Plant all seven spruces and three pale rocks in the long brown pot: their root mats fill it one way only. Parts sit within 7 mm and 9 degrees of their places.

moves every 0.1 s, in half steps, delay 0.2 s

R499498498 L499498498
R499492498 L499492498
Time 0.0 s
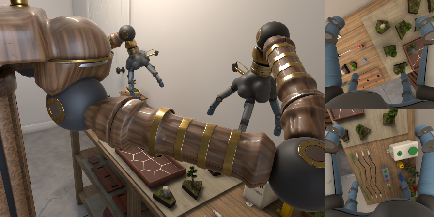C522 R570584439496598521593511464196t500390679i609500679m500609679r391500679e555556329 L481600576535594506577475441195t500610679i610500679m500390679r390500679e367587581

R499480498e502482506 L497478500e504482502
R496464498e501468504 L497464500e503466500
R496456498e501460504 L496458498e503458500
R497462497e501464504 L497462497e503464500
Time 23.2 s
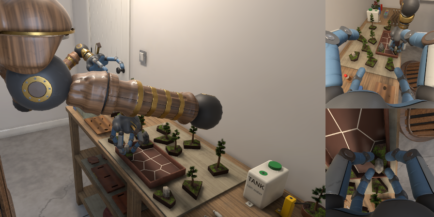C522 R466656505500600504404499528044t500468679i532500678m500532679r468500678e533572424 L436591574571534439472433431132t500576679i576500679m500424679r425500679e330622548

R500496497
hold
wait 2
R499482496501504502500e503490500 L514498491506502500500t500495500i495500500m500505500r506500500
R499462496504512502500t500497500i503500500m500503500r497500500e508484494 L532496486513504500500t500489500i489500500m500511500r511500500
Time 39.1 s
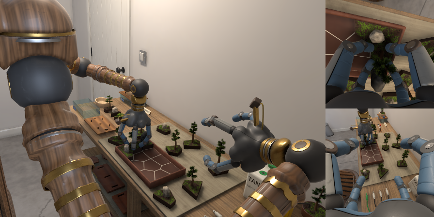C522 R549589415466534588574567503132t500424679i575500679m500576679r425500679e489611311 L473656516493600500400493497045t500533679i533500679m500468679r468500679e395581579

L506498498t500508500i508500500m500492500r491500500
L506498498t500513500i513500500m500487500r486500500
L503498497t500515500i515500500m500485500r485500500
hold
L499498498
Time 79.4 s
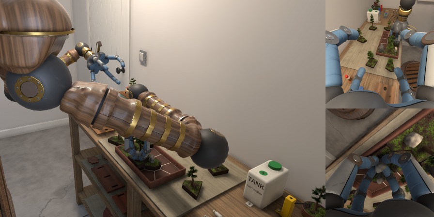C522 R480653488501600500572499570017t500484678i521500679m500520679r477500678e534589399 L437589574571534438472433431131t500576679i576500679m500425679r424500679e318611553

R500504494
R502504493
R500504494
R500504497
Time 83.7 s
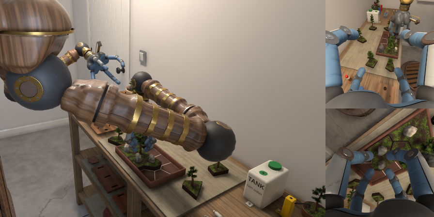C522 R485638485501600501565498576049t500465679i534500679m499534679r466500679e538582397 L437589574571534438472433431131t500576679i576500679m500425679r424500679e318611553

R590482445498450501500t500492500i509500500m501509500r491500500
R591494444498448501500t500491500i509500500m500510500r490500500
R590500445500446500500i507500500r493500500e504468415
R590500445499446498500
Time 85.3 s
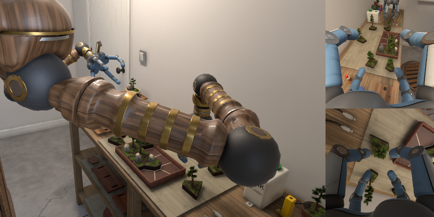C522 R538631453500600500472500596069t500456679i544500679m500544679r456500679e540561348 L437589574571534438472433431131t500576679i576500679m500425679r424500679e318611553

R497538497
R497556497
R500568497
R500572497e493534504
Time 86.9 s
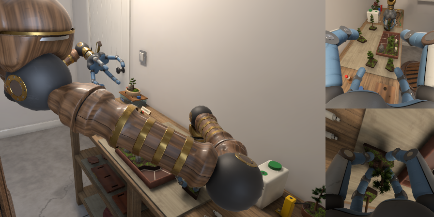C522 R538660453500600500473500596043t500469679i532500679m500531679r469500679e536577349 L437589574571534438472433431131t500576679i576500679m500425679r424500679e318611553

Rt500505500i495500500m500495500r505500500
Rt500504500i495500500m500495500r505500500
Rt500505500i495500500m500494500r505500500
Rt500505500i495500500m500494500r505500500
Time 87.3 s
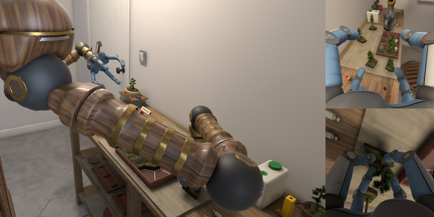C522 R538659453500600500473500596032t500474679i527500679m500525679r474500679e536577349 L437589574571534438472433431131t500576679i576500679m500425679r424500679e318611553

Rt500505500i495500500m500494500r505500500
Rt500505500i495500500m500494500r506500500
Rt500505500i495500500m500494500r506500500
Rt500505500i494500499m500494499r506500499
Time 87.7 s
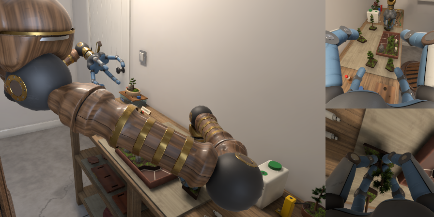C522 R538659453500600500473500596020t500480679i521500679m500519679r480500679e536577349 L437589574571534438472433431131t500576679i576500679m500425679r424500679e318611553

Rt500505500i494500499m500493499r506500499
Rt500505500i495500500m500494499r506500500
Rt500505500i495500500m500494500
Rt500500499i501500500m500500499r505500500
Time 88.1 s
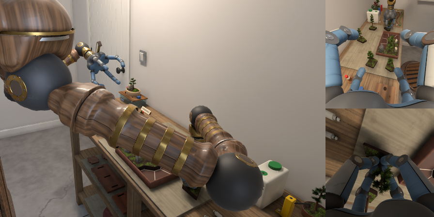C522 R538659453500600500473500596007t500486679i515500679m500513680r487500679e536577349 L437589574571534438472433431131t500576679i576500679m500425679r424500679e318611553

Rt500503498i497500498m500495497r504500498
Rt500506496i492500495m500491494r508500495
Rt500509496i488500494m500487493r511501493
Rt500507496i490500495m500489494r509500494
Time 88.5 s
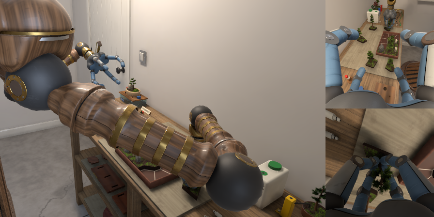C522 R538659453500600500473500596006t500487679i515500679m500512679r489500680e536577349 L437589574571534438472433431131t500576679i576500679m500425679r424500679e318611553

Rt500506497r508500495
R499496498t500506497
R499492498r509500495
R500486497
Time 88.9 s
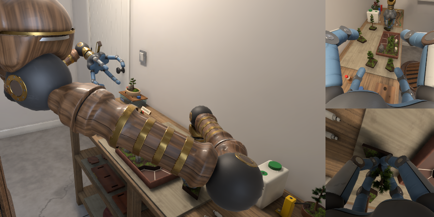C522 R538659453500600500473500596005t500487679i514500679m500512679r489500679e536577349 L437589574571534438472433431131t500576679i576500679m500425679r424500679e318611553

R500480497t500507496m500489494
R499470498i490500495
R499460498t500508496i489500494m501488493r510500494e508476501
R499462498i488500494m501487493r512500494
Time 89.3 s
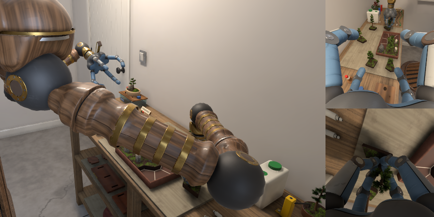C522 R538656453500600500473500596005t500487679i514500679m500512679r489500679e537576349 L437589574571534438472433431131t500576679i576500679m500425679r424500679e318611553

R497472497t500508495i488500493m501486492r512500493
R497484497
hold
hold
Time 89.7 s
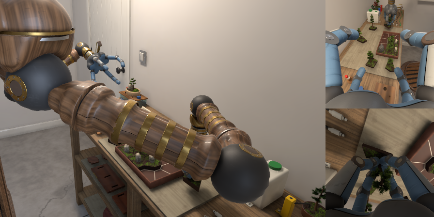C522 R538649453500600500472500596005t500487679i513500679m500511679r489500679e538571349 L437589574571534438472433431131t500576679i576500679m500425679r424500679e318611553

hold
R490490503500504500500
R478480511500512500500
R460480521500522500500
R444488529500532500500
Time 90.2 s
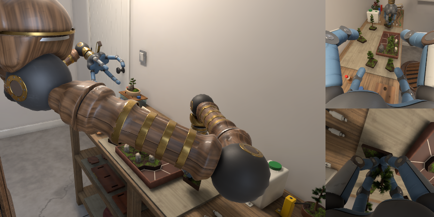C522 R537648453500600500474500597005t500487679i513500679m500511679r489500679e538571349 L437589574571534438472433431131t500576679i576500679m500425679r424500679e318611553

R430494538500544500500e504526549
R423496542500552500500e502532556
R424500538501548502500e497536555
R433504533501542502500e496534551
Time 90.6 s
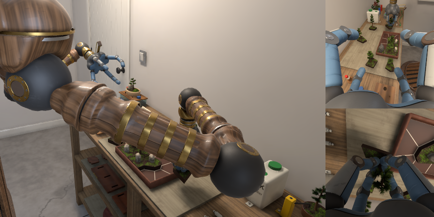C522 R525645460500600500498500600005t500487679i513500679m500511679r489500679e539575357 L437589574571534438472433431131t500576679i576500679m500425679r424500679e318611553

R448508525500532500500
R463510518500522500500
R475512511501514502500
R484514506501508502500
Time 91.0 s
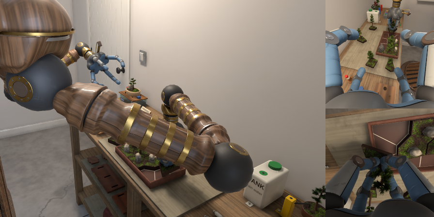C522 R511646468500600500530500595005t500487679i513500679m500511679r489500679e538582368 L437589574571534438472433431131t500576679i576500679m500425679r424500679e318611553

R493510501
hold
hold
hold
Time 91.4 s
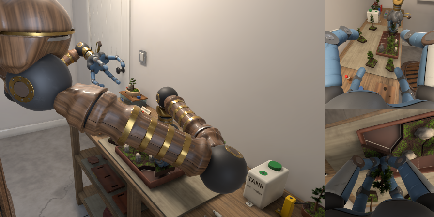C522 R507649471500600500537500593005t500487679i513500679m500511679r489500679e537585371 L437589574571534438472433431131t500576679i576500679m500425679r424500679e318611553

hold
R500498497502502499500
R500502497
R497504497502502499500
R499506498
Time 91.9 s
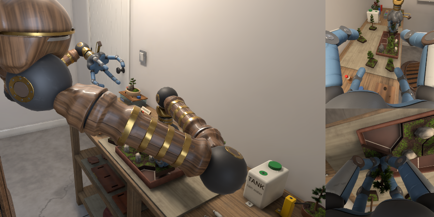C522 R507649471500600501538499592005t500487679i513500679m500511679r489500679e537585371 L437589574571534438472433431131t500576679i576500679m500425679r424500679e318611553

R500508497503500500500
R500508497
R500508497
R500508497
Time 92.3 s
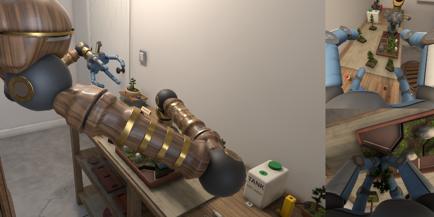C522 R507651471500600502539498592005t500487679i513500679m500511679r489500679e537587370 L437589574571534438472433431131t500576679i576500679m500425679r424500679e318611553

R497508497
R497508497
R500508497
R500508497
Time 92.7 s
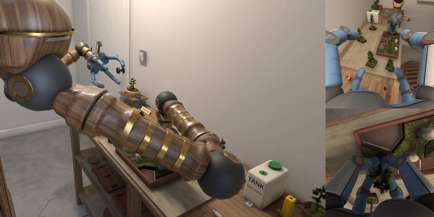C522 R507654471500600502539498592005t500487678i513500679m500511679r489500679e536588369 L437589574571534438472433431131t500576679i576500679m500425679r424500679e318611553

R499508496
R500510497
R500508497
R500504497
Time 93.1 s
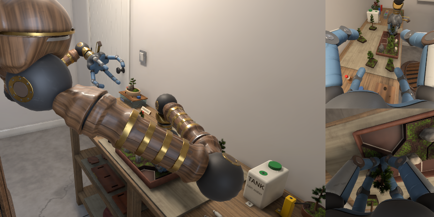C522 R507656471500600502539498592005t500487678i513500679m500511679r489500679e535589369 L437589574571534438472433431131t500576679i576500679m500425679r424500679e318611553

hold
hold
R500498497t501508496i488501493r512499493
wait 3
Rt501505498i492501496m500492496r507499496
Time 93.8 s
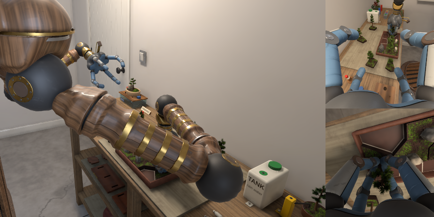C522 R507657471500600502539498592005t500487679i514500678m500511679r489500679e535590369 L437589574571534438472433431131t500576679i576500679m500425679r424500679e318611553

R497500497t500501499i499500499m500499499r501500499
Rt500499500i501500500m500501500r499500500
Rt500498500i502500500m500501500r499500500
Rt500498500i502500500m500502500r498500500
R500500497t500497500i503500500m500502500r498500500
Rt500492499i507500500m500510499r490500499
Rt500487500i512500500m500517499r483500499
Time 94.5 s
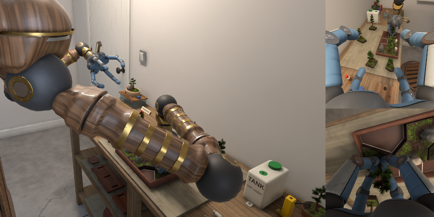C522 R507657471500600502539498592009t500485679i515500679m500513680r487500679e535590369 L437589574571534438472433431131t500576679i576500679m500425679r424500679e318611553

Rt500481500i517500501m500519500r480500500
Rt500488501i512500501m500513501r486500501
Rt500492501r493500501
Rt500497500i502500500
